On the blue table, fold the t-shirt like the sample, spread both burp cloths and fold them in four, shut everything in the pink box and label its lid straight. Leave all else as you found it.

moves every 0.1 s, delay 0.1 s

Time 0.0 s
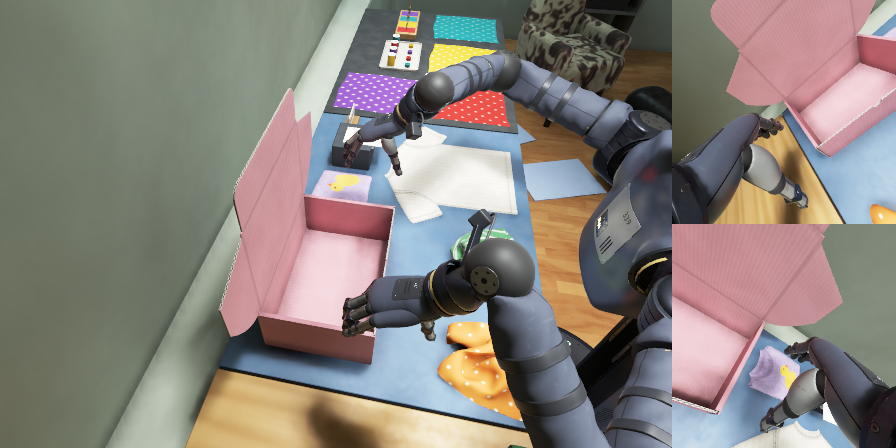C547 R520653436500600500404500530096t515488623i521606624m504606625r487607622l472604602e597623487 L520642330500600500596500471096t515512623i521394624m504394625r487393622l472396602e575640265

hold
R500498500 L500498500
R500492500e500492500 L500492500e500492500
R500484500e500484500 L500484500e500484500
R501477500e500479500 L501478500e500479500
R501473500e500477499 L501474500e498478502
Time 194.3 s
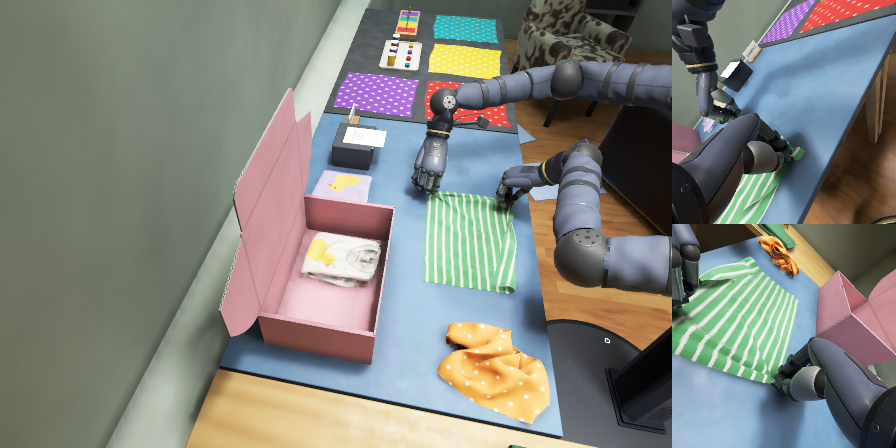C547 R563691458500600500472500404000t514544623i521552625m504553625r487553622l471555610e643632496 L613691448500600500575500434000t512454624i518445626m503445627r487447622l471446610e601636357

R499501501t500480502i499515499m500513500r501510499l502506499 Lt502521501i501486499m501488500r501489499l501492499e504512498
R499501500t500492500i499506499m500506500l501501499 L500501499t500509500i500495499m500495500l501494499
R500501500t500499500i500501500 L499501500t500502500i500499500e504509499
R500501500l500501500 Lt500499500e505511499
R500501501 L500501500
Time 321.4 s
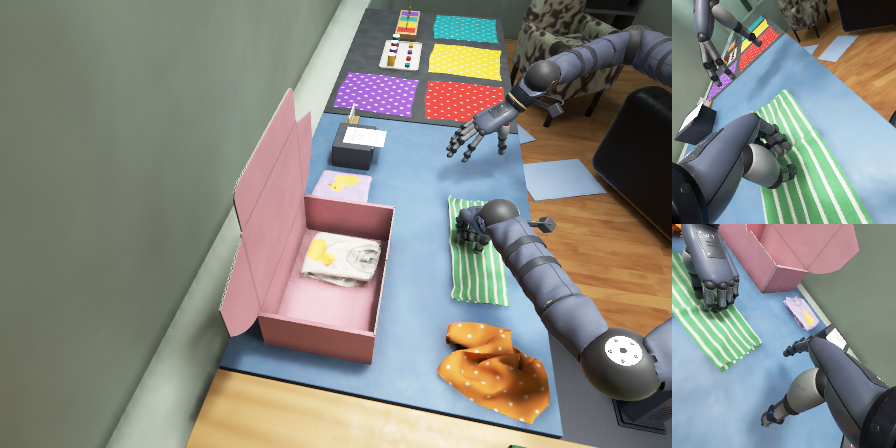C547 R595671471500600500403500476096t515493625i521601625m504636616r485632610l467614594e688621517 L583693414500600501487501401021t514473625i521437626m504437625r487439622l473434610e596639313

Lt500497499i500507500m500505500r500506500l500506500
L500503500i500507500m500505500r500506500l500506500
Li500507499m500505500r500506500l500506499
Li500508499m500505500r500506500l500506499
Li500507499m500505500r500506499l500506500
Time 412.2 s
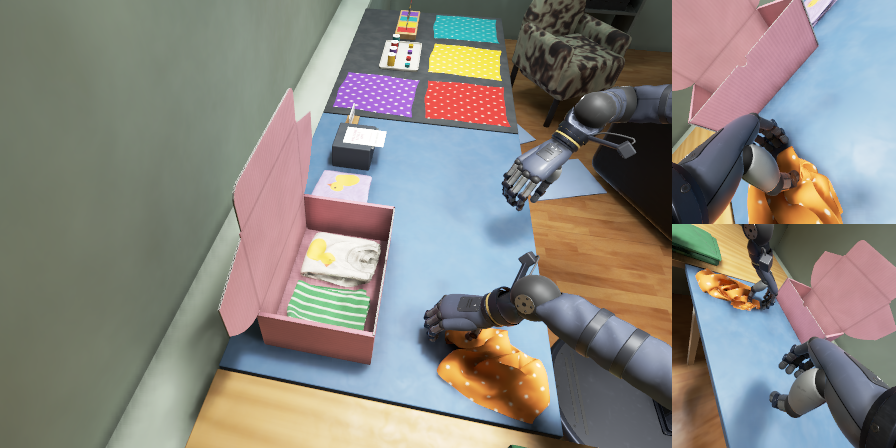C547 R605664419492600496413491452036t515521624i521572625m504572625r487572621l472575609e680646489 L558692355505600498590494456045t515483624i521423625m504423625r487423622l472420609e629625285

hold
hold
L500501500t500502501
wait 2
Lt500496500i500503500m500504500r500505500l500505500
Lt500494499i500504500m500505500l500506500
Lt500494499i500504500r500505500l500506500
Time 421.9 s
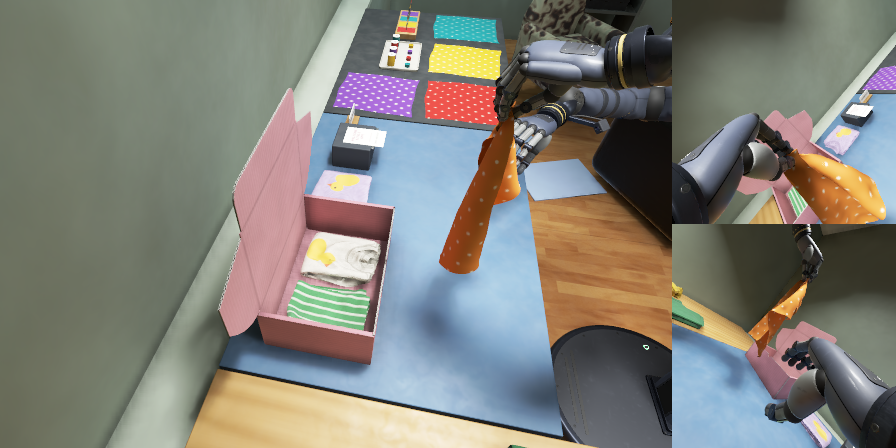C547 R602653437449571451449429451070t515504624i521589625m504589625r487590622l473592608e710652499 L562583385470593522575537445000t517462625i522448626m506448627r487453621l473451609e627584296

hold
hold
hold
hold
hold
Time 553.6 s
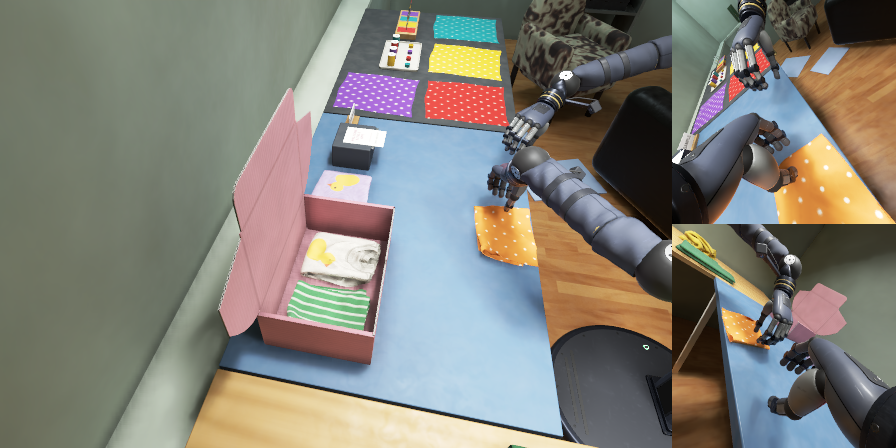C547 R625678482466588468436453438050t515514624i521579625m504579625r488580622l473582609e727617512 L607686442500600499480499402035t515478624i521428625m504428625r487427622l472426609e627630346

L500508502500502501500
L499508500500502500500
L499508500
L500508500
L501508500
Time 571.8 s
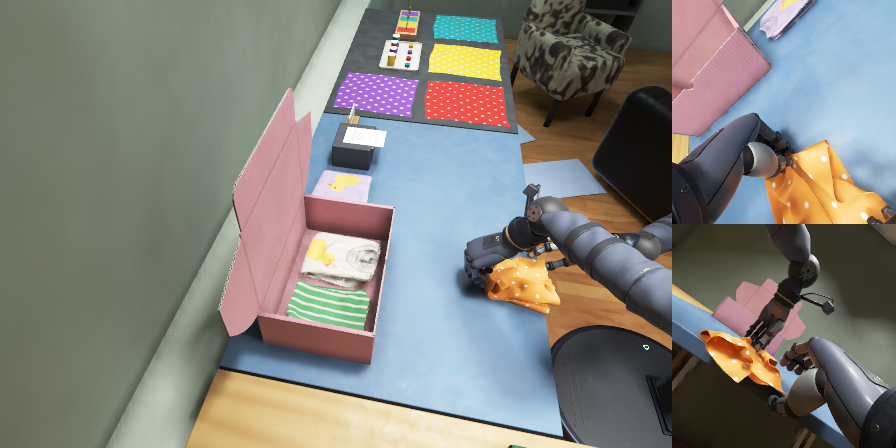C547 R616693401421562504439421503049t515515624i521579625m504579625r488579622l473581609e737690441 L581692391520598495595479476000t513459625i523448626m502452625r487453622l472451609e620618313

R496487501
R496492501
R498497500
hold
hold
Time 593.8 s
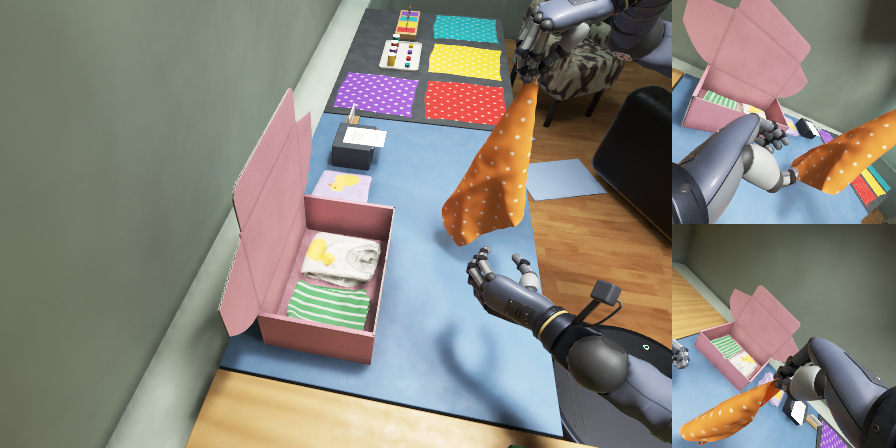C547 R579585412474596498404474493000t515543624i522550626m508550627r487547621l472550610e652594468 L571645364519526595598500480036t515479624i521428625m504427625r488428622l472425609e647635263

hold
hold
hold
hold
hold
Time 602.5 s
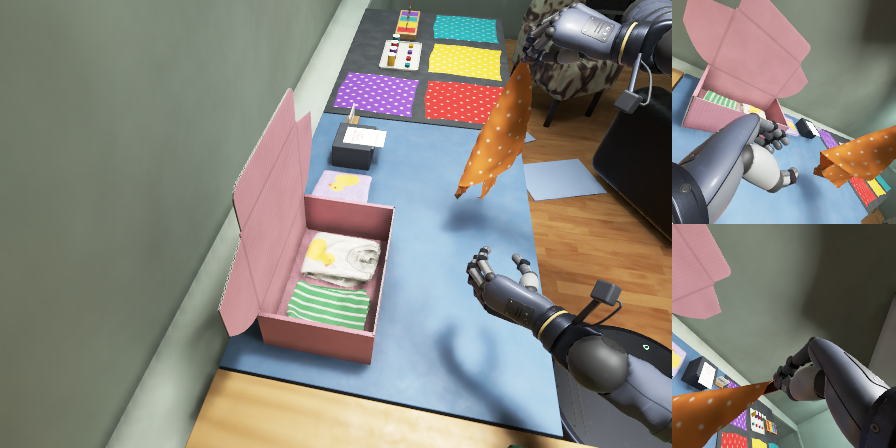C547 R586587433471567568421443523000t516542625i522550626m508550626r487547621l472550610e653585465 L571645364519526595598500480036t515479624i521428625m504427625r488427622l472425609e647635263

hold
hold
hold
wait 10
R500500500500500501500
hold
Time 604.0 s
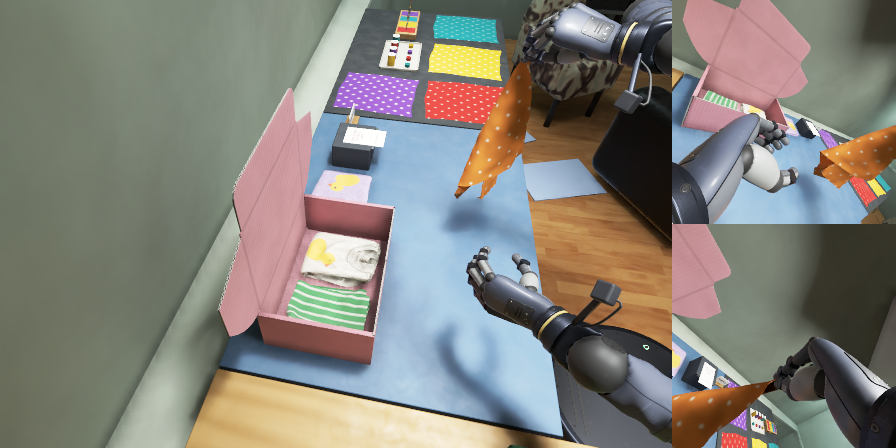C547 R586587433471567568421443523000t516542625i522550626m508550626r487547621l472550610e653585465 L571645364519526595598500480036t515479624i521428625m504427625r488428622l472425609e647635263

hold
hold
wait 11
R503499498500494499500 L500499500500502500500
R505499497499488499500 L500499499500504500500
R506499498499486499500 L500499500500504500500
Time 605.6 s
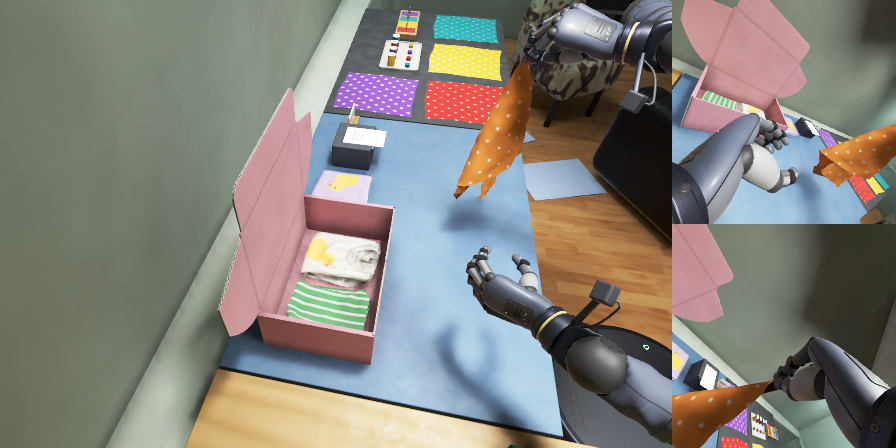C547 R586587432467567566420443518000t515542625i522550626m508550626r487547621l472550610e654585466 L571644364521526594598500478036t515479624i521428625m504427625r488428622l472425609e647635263

R506499498499486498500 L500499500500504500500
R506500496499486498500 L499500499500504500500
R505500495499485499500 L499500499500504500500
R505499496499485499500e512504518 L499499499500504500500
R505499498499486498500e512503517 L499499500500504500500
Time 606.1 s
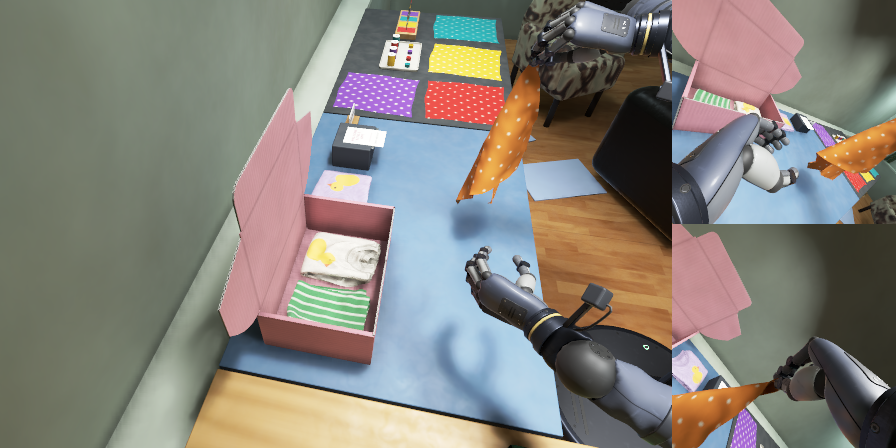C547 R589587429453569554416445497000t515542625i522550625m508550626r487547621l472550610e659588476 L571644363528526593596500471036t515479624i521428625m504427625r488428622l472425609e646637265

R505499497499486498500e512505517 L500499500500504500500
R505500496498486498500 L500499500500504500500
R505499497498486498500 L499499499500504500500
R505499497499485499500 L499499499500504500500
R505500497499485499500 L499499500500504500500
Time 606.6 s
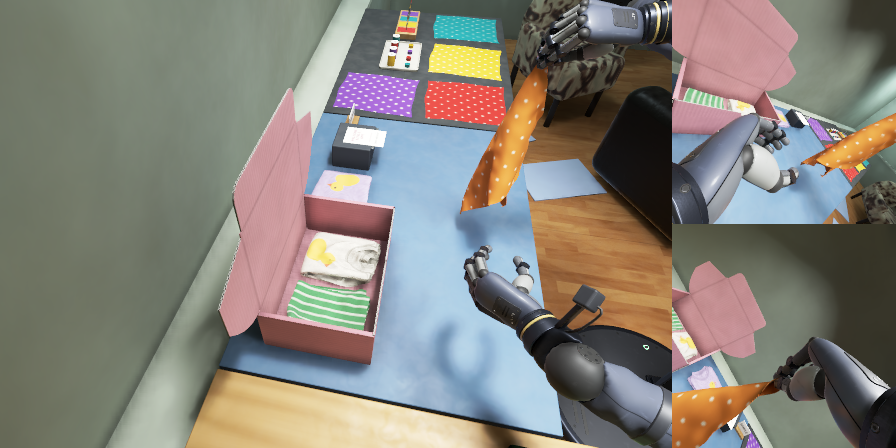C547 R591587427443572539418448476000t515542625i522550625m508550626r487547621l472550610e665591485 L571644363535526590593500464036t515479624i521428625m504427625r488427622l472425609e644638268

R504500497499486498500 L500499501500504500500
R504499497499486498500 L500499500499504500500
R504499496499485499500 L500499499499504500500
R505500496499485499500 L499499500500504500500
R504500497499486499500 L499499501501504500500
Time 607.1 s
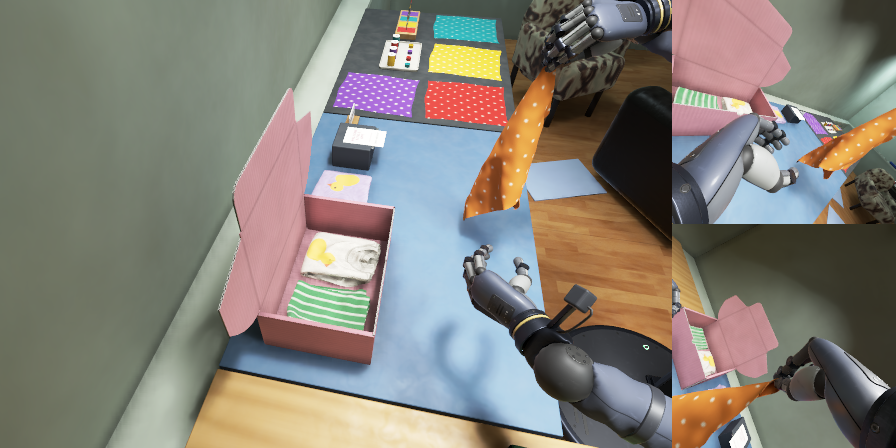C547 R593587424436574521426449455000t515542625i522550625m508550626r487547621l472550610e671595492 L571643363542526587590500457036t515479624i521428625m504427625r488428622l472425609e642638270

R504500497499486499500 L499499501500504500500
R504500496500485499500e510504508 L500499500500504499500
R504500496500485499500e510504508 L500499500501504499500
R504499496500486499500e508505507 L500498500501504500500
R504500496500486499500e506505505 L500498500500504500500
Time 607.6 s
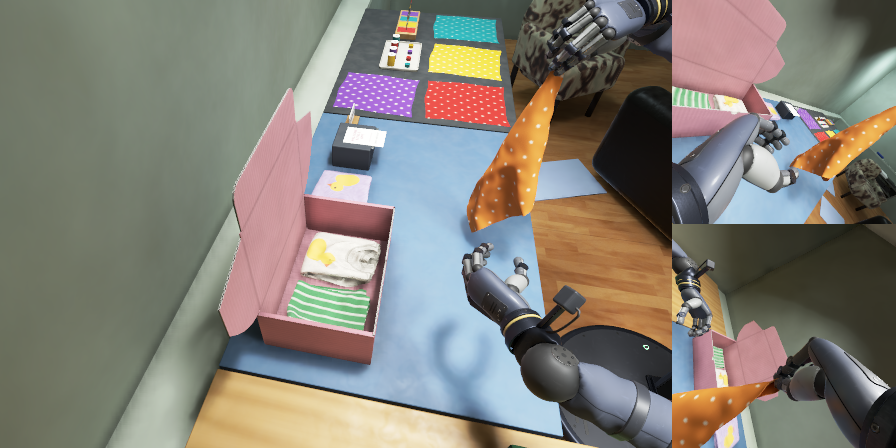C547 R595587422434575503440451437000t515542625i522550625m508550626r487547621l472550610e677599497 L571643363548525584587500450036t515479624i521428625m504427625r488427622l472425609e639638274

R504500496500485499500 L499499500500504500500
R504500496500485499500 L499500501500504500500
R503500496500486499500 L499499501501504500500
R503500496500486499500 L500499500501504499500
R504500495500485499500 L500499500500505499500
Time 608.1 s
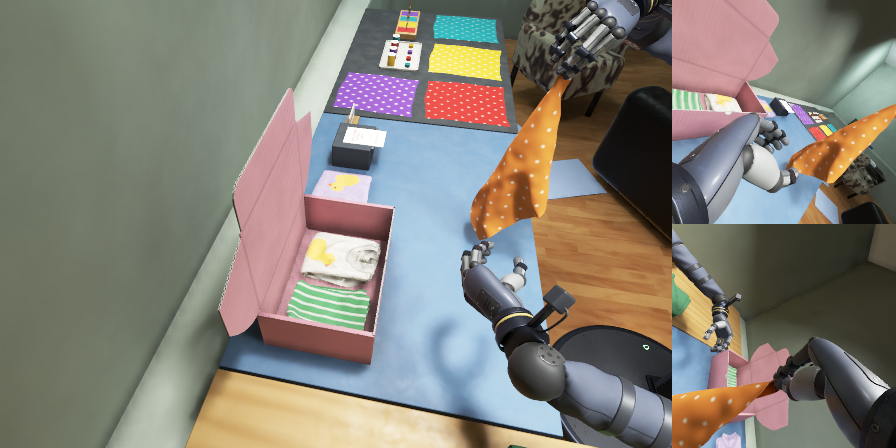C547 R597587419437577486458452423000t515542625i522550625m508550626r487547621l472550610e678602498 L571642363555524580583500444036t515479624i521428625m504427625r488427622l472425609e637638278

R504499495500485500500 L500499500500505500500
R503500495500486500500 L500499501501504500500
R503500495500486499500 L499499501501504500500
R503500495501485499500 L499498500500504500500
R503500495501485499500 L500498500500504500500
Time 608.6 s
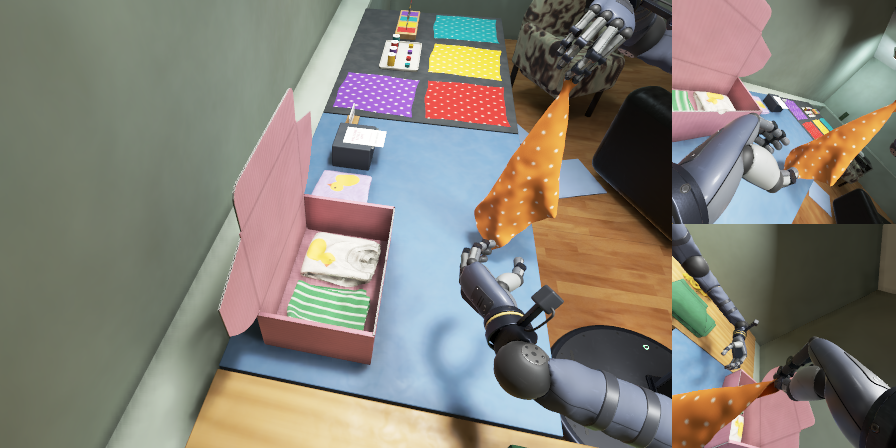C547 R599587415444577470480452414000t515542625i522549625m508550626r487547621l472550610e675606496 L570642363561523576578500437036t515479624i521428625m504427625r488427622l472425609e634637282

R503500495500486499500 L500499500500504499500
R503499495500486500500 L500499501501504499500
R503500495500485500500 L500499501501504500500
R503500495501486500500 L500499500501504500500
R502500495501486499500 L500499501500504499500
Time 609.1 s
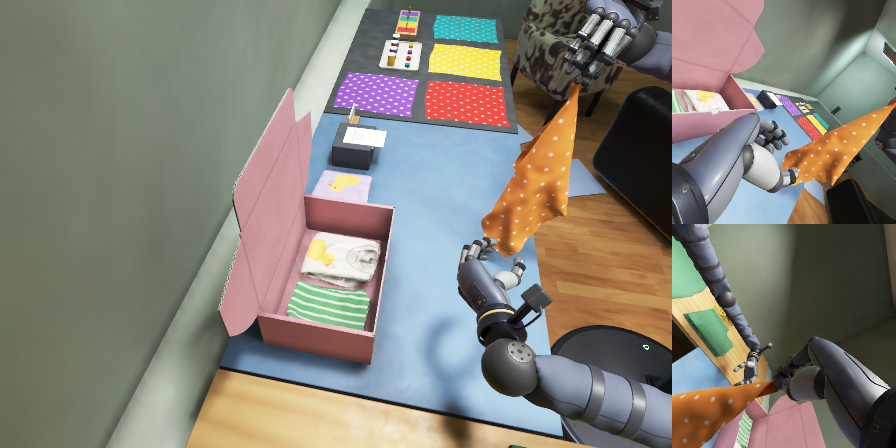C547 R601587412454578456504453412000t515542625i522549625m508550626r487547621l472550610e669609491 L571641363567522571573500431036t515479624i521428625m504427625r488427622l472425609e631636287

R502499494501486499500e488497488 L500499501500504499500e497498507
R502500494500486500500e488497488 L501499501501504499500e496498509
R503500495500485500500 L501498501501504499500
R503500495501485499500 L501499501501504500500
R503500494501486499500 L501500501500504500500
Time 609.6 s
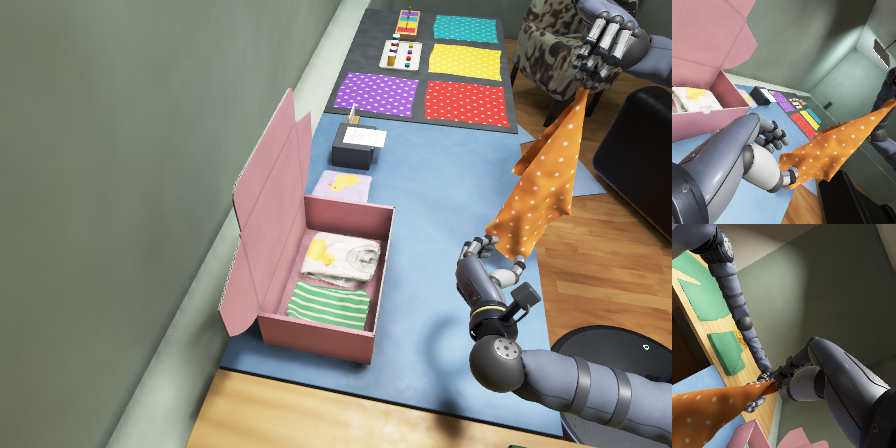C547 R603587409468578447528454416000t515542625i522549625m508550626r487547621l472550610e662609485 L571640363572520566567500426036t515479624i521428625m504427625r488427622l472425609e628634292

R502499493501486500500 L501498501500503499500
R502500494501486500500 L501498501501503499500
R503500494500486500500 L501499501501504499500
R502500494500486500500 L501499502501504500500
R502499494501486500500 L501499502500504500500
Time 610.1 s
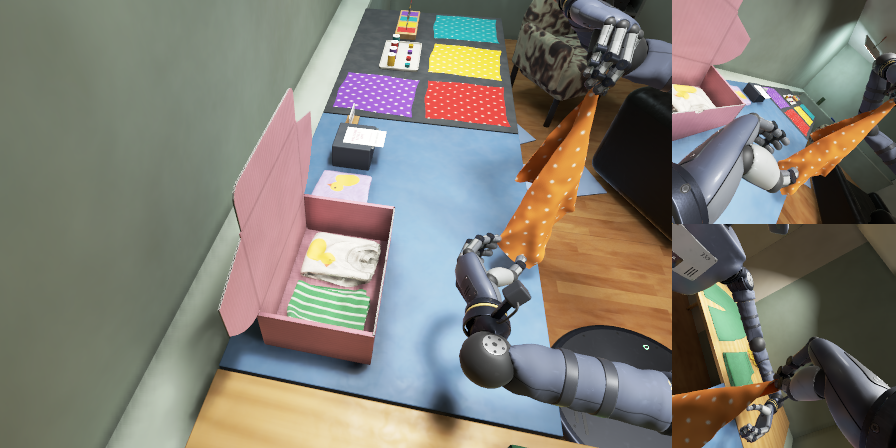C547 R605587405483579441549454426000t515542625i522549625m508550627r487547621l472550610e655607475 L572640364577518561562500422036t515479624i521428625m504427625r488427622l472425609e626633297

R502499496501491500500
R501500498 L501499500
hold
hold
hold
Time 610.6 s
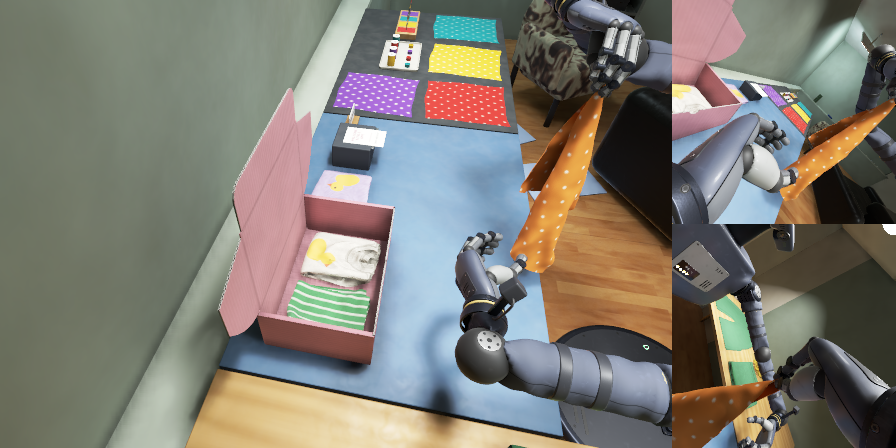C547 R606587404490579440556455431000t515542624i522549625m508551627r487547621l472550610e652605470 L572640364579518559560500420036t515479624i521428625m504427625r488427622l472425609e625632300

hold
hold
hold
hold
hold
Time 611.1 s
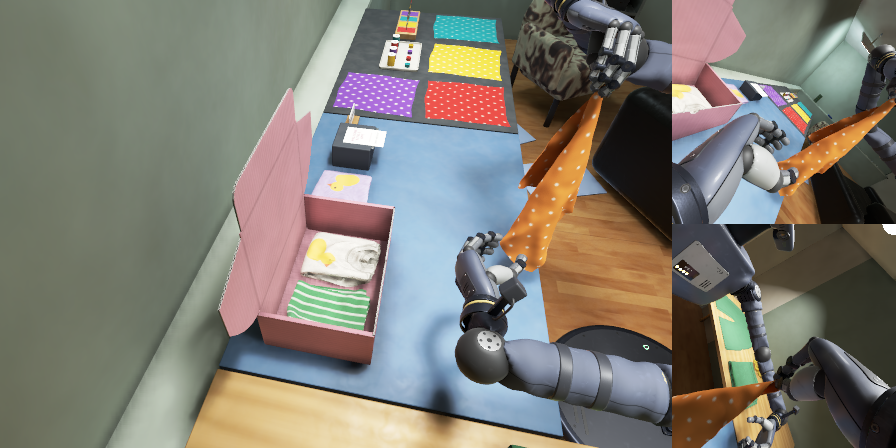C547 R606587404490579440556455431000t515542624i522549625m508551627r487547621l472550610e652605470 L572640364579518559560500420036t515479624i521428625m504427625r488427622l472425609e625632300

hold
hold
hold
hold
hold
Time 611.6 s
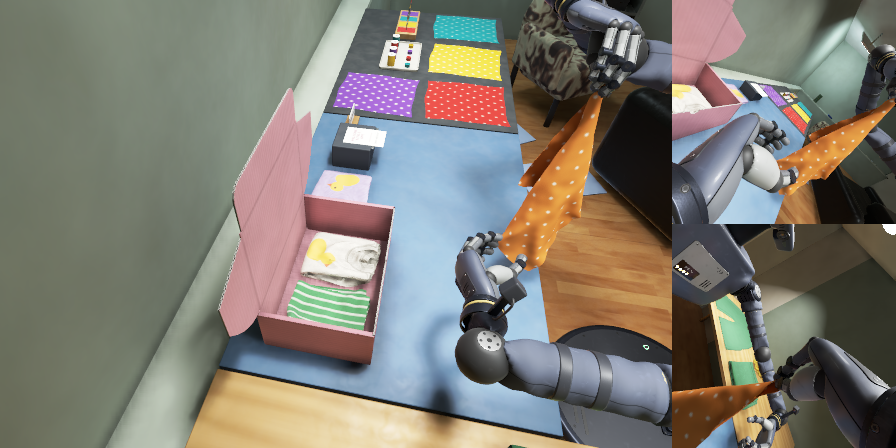C547 R606587404490579440556455431000t515542624i522549625m508551627r487547621l472550610e652605470 L572640364579518559560500420036t515479624i521428625m504427625r488427622l472425609e625632300

hold
hold
hold
hold
hold
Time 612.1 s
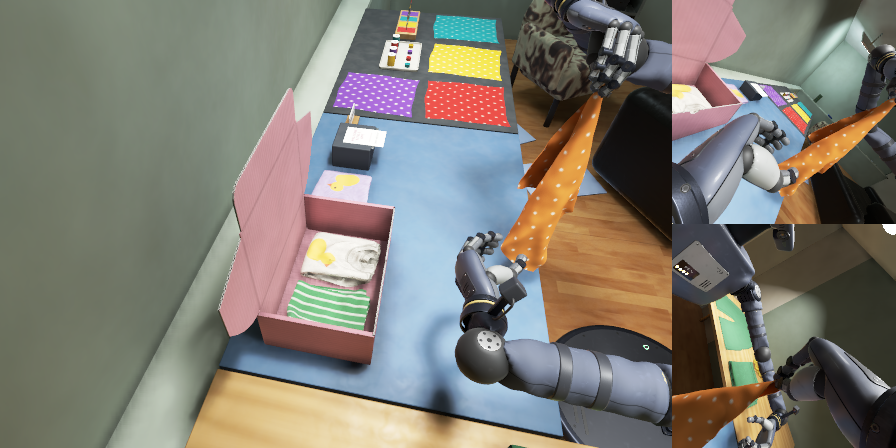C547 R606587404490579440556455431000t515542624i522549625m508551627r487547621l472550610e652605470 L572640364579518559560500420036t515479624i521428625m504427625r488427622l472425609e625632300

hold
hold
hold
hold
hold
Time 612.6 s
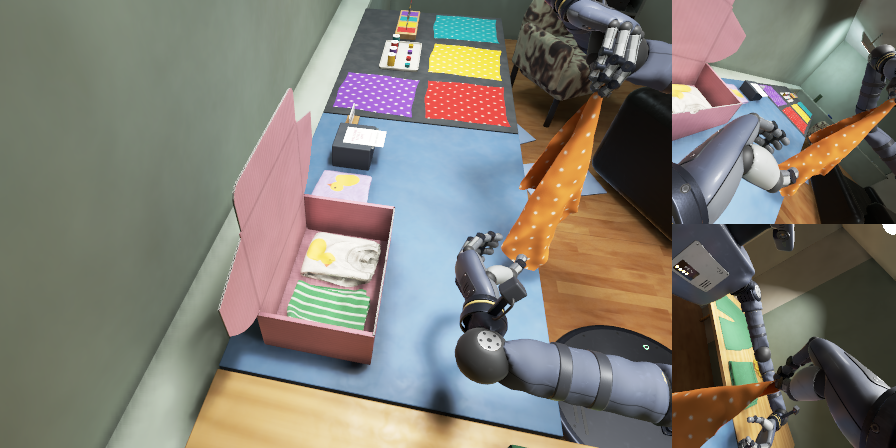C547 R606587404490579440556455431000t515542624i522549625m508551627r487547621l472550610e652605470 L572640364579518559560500420036t515479624i521428625m504427625r488427622l472425609e625632300

hold
hold
hold
hold
hold
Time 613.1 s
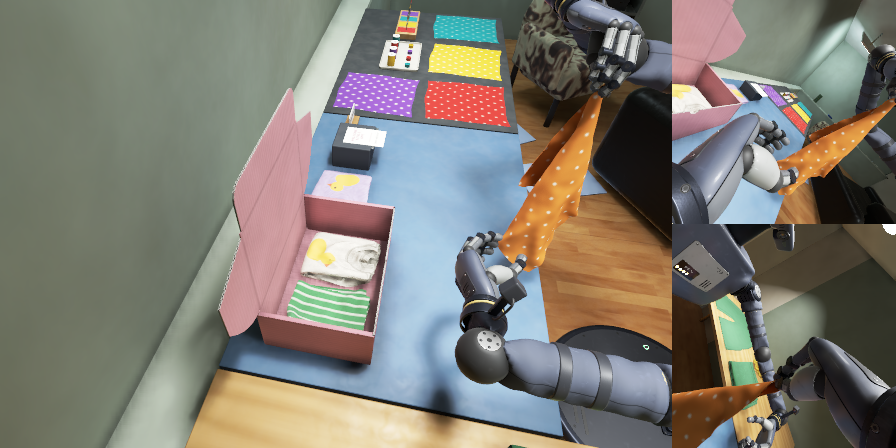C547 R606587404490579440556455431000t515542624i522549625m508551627r487547621l472550610e652605470 L572640364579518559560500420036t515479624i521428625m504427625r488427622l472425609e625632300

hold
hold
hold
hold
hold
hold
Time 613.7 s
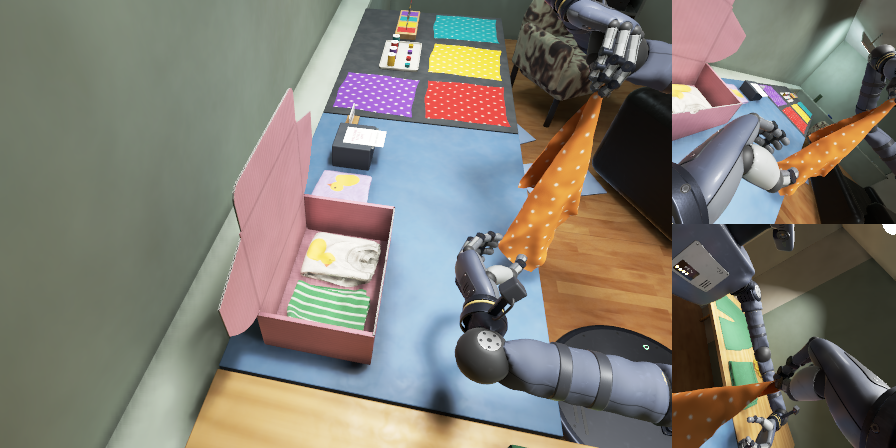C547 R606587404490579440556455431000t515542624i522549625m508551627r487547621l472550610e652605470 L572640364579518559560500420036t515479624i521428625m504427625r488427622l472425609e625632300

hold
hold
hold
hold
hold
L500500502t500499500i500501500r500501500l500502500
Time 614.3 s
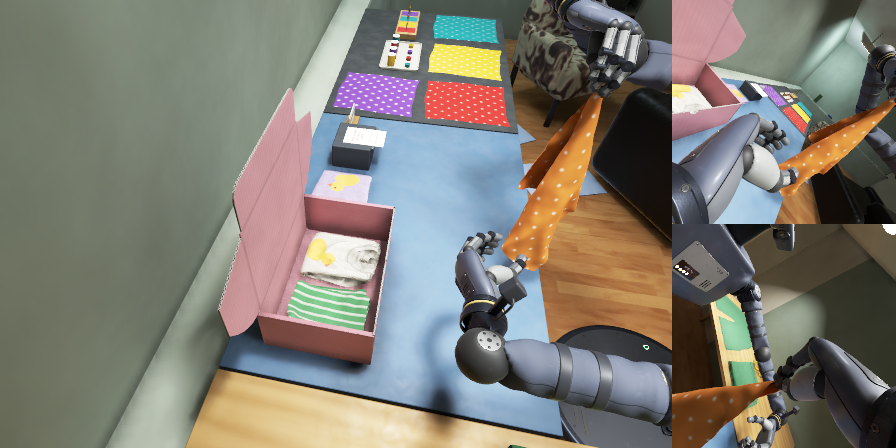C547 R606587404490579440556455431000t515542624i522549625m508551627r487547621l472550610e652605470 L572640364579518559560500420036t515479624i521428625m504427625r488427622l472425609e625632300

L502499512t500495500i500504500m500504500r500504500l500504500
L504499522i500504500
L506499527t500499500i500501500m500499500
L506498528t501492498i500505499m500501500
L507498528501500500500t500499500i500501500m500502500
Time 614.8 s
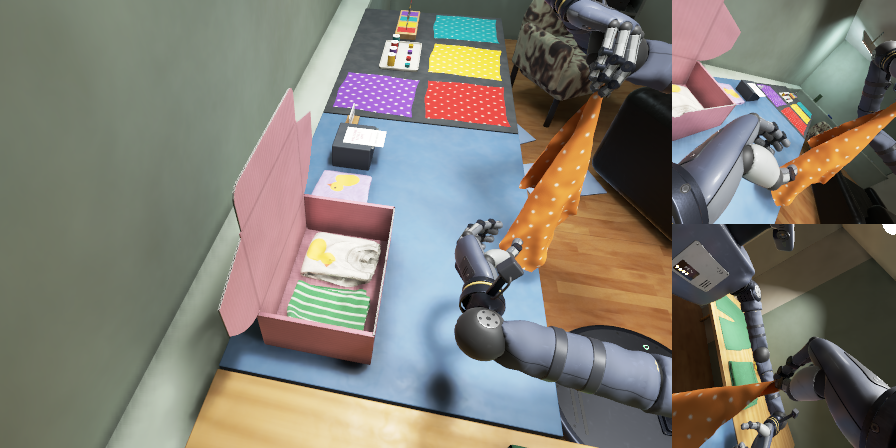C547 R606587404490579440556455431000t515542624i522549625m508551627r487547621l472550610e652605470 L574639374579518559560500420030t515475624i521431625m504429625r488431622l472429609e625633302

L507499527t500494499i500503500m500502500
L507500527t499503501i500498500m500502500
L507499527i500499500m500501500
L507499527500501499500
L508499527
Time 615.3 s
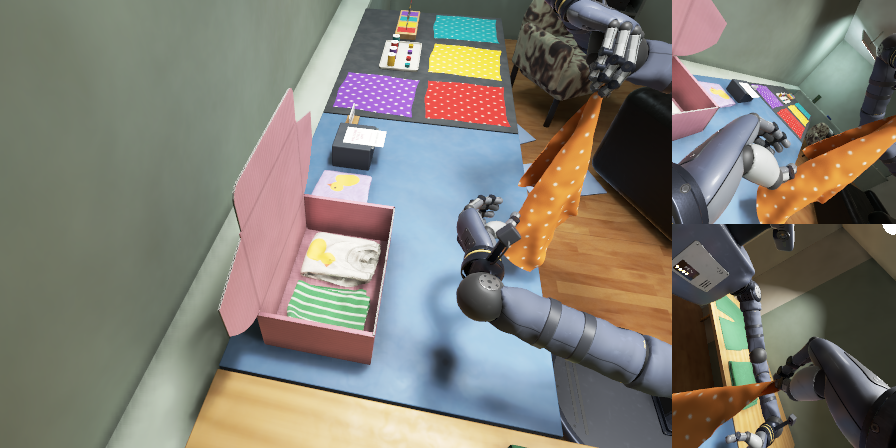C547 R606587404490579440556455431000t515542624i522549625m508551627r487547621l472550610e652605470 L577639388579517559560500420026t515473624i521432625m504432625r488431622l472429609e625636306

L509499527500502500500
L511499526501503500500
L513499525501504499500
L513499523500503499500e499500511
L508499514500502500500e499498506
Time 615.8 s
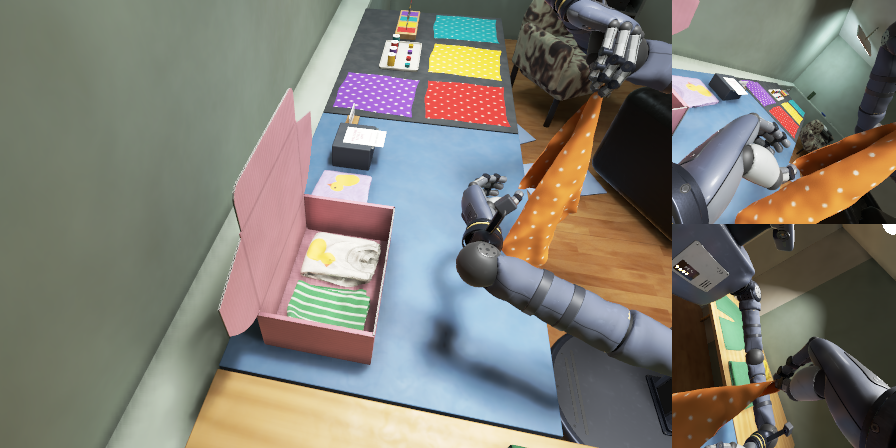C547 R606587404490579440556455431000t515542624i522549625m508551627r487547621l472550610e652605470 L583638403583515554555500417026t515474625i521432625m504432625r488431622l472429609e624637315

hold
L500500500
hold
hold
hold
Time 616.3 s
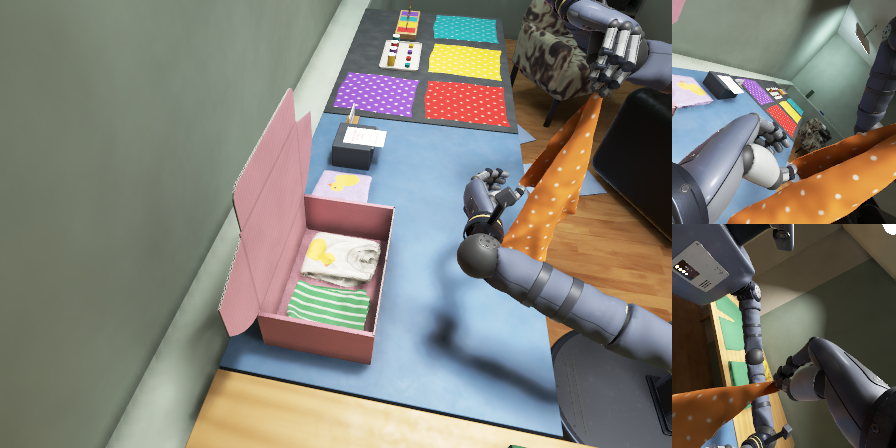C547 R606587404490579440556455431000t515542624i522549625m508551627r487547621l472550610e652605470 L584638405583515554554500416026t515474625i521432625m504432625r488431622l472429609e624636317

hold
hold
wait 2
L501500500
L505501503500501499500
L509502505
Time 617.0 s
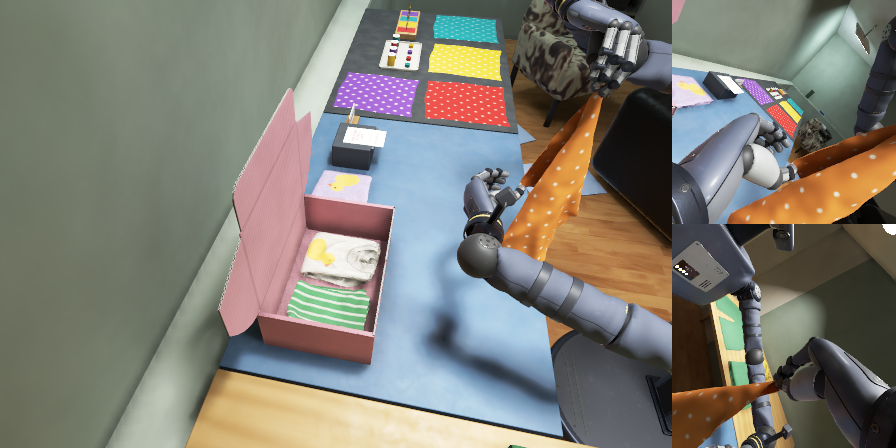C547 R606587404490579440556455431000t515542624i522549625m508551627r487547621l472550610e652605470 L584638405583516554554500416026t515474625i521432625m504432625r488431622l472429609e624637317

L512502507500501500500
L512502507500502500500
L512502506
L511502506501502499500
L511502507
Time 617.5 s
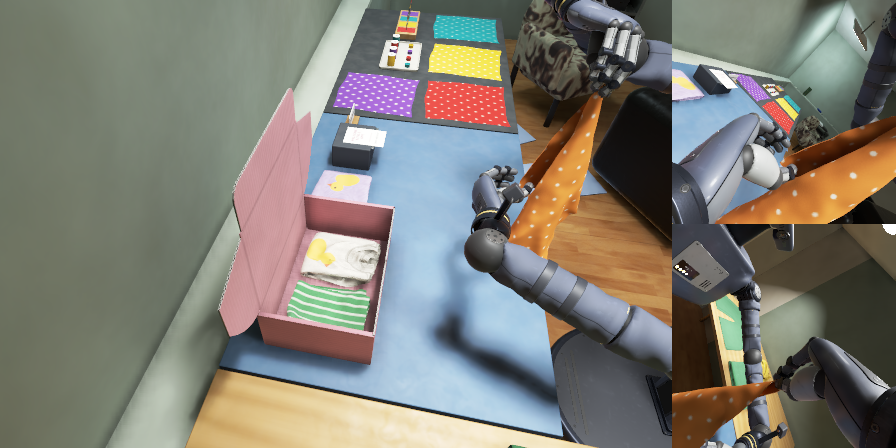C547 R606587404490579440556455431000t515542624i522549625m508551627r487547621l472550610e652605470 L590639408585515551552500414026t515474625i521432625m504432625r488431622l472429609e625639316

L511501507500502500500
L507501504500501500500
hold
hold
hold
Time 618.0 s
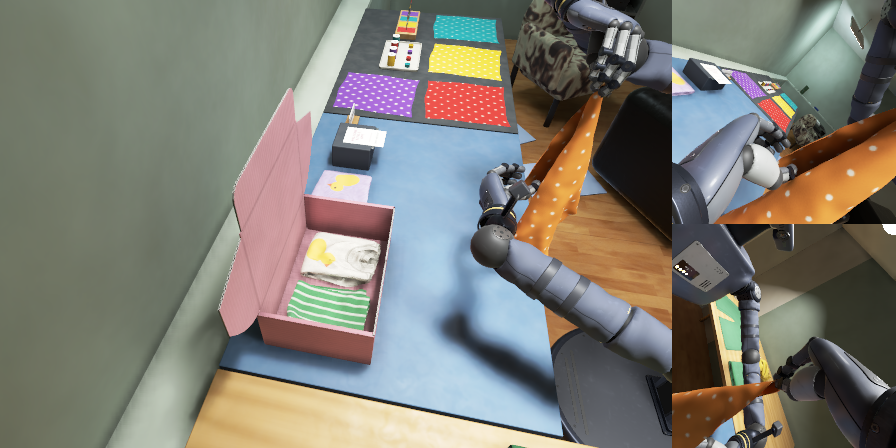C547 R606587404490579440556455431000t515542624i522549625m508551627r487547621l472550610e652605470 L594640411586514549550500413026t515474625i521432625m504432625r488431622l472429609e626641316

Lt500495500i500504500m500504500r500504500l500504500
Lt500494500i500505500r500505500l500505500
Li500505500m500504500r500505500l500505500
Lt500495500i500505500m500505500r500505500l500505500
Lt500495500i500505500r500505500l500505500
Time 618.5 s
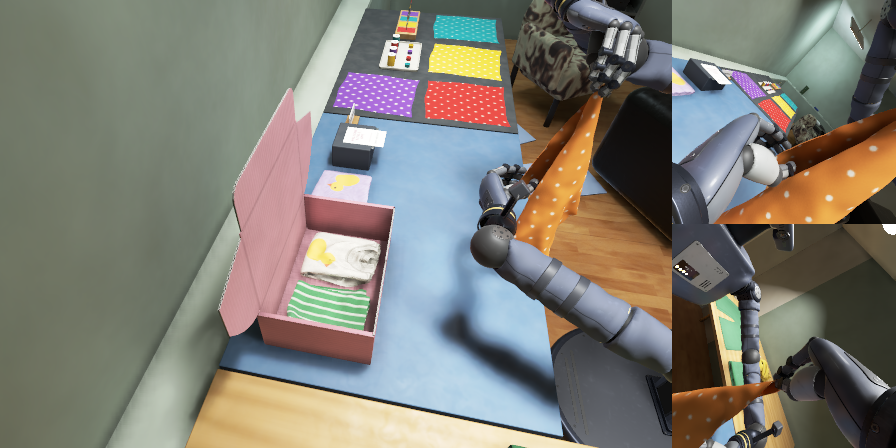C547 R606587404490579440556455431000t515542624i522549625m508551627r487547621l472550610e652605470 L594640411586514550550500413017t515469625i521437625m504436625r488436622l472434609e626641316

Lt500495500i500505500m500505500r500505500l500505500
Lt500495500i500505500m500505500r500505500l501505500
Lt500495500i500505500m500505500r500505500l501505500
Lt500495500i500505500m500505500r500505500l500505500
Lt500494500i500506500m500505500r500505500l500504500
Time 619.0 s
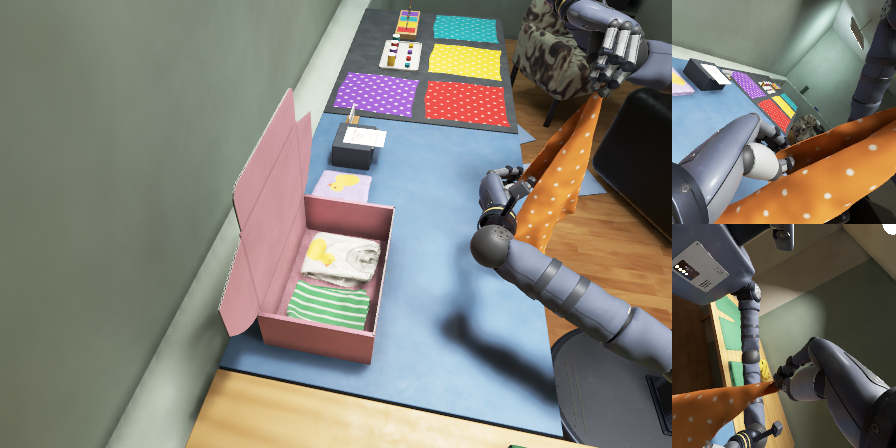C547 R606587404490579440556455431000t515542624i522549625m508551627r487547621l472550610e652605470 L594640411586514550550500413002t515461625i521444626m504444625r488444622l473442609e626641316

Lt500493499i500506499m500505500r500505500l500505500
Li500507498m500506500r500505500l500505500
Lt500497498i500505498m500507499r500504500l500505500
Lt501482493i499511496m500505497
Lt503467486i498518493m501507495
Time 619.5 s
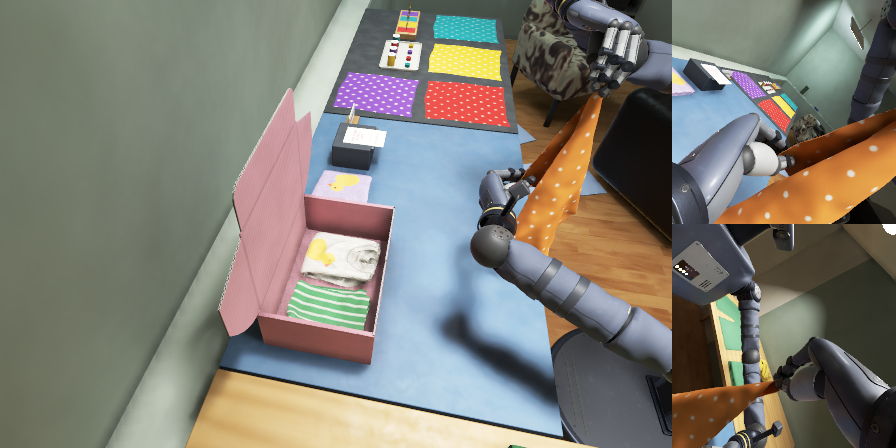C547 R606587404490579440556455431000t515542624i522549625m508551627r487547621l472550610e652605470 L594640411586514550550500413000t515461626i522448626m504450627r488452622l472449609e626641316

Lt505457477i497524489m501509494
Li498524488m501510494
hold
Li498525488
hold
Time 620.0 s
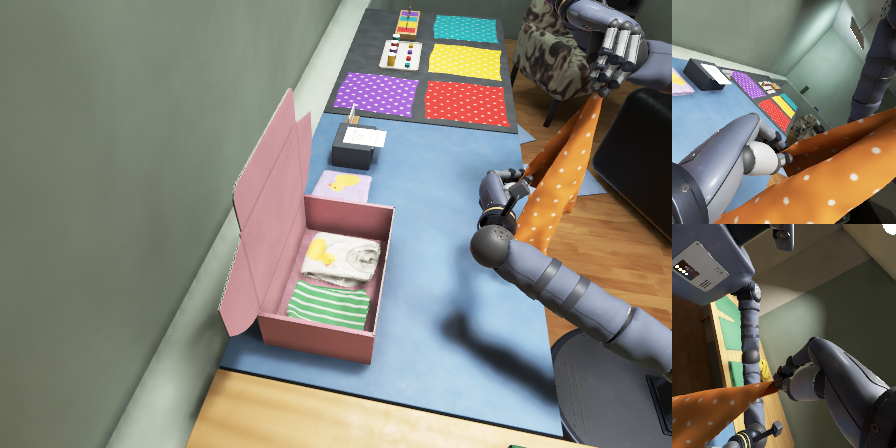C547 R606587404490579440556455431000t515542624i522549625m508551627r487547621l472550610e652605470 L594640411586514550550500413000t514454624i521447626m502451625r488453622l472451609e626641316

Lt506464479
hold
hold
hold
hold
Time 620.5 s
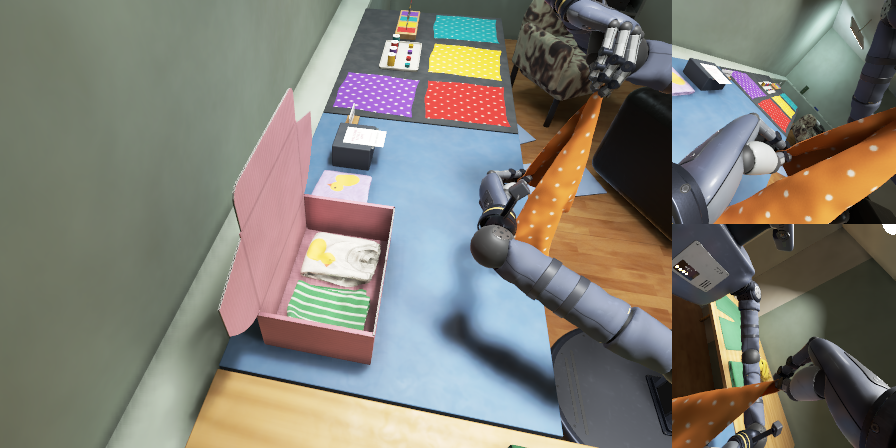C547 R606587404490579440556455431000t515542624i522549625m508551627r487547621l472550610e652605470 L594640411586514550550500413000t514453624i522447627m502451625r488453622l472451609e626641316

hold
hold
hold
hold
hold
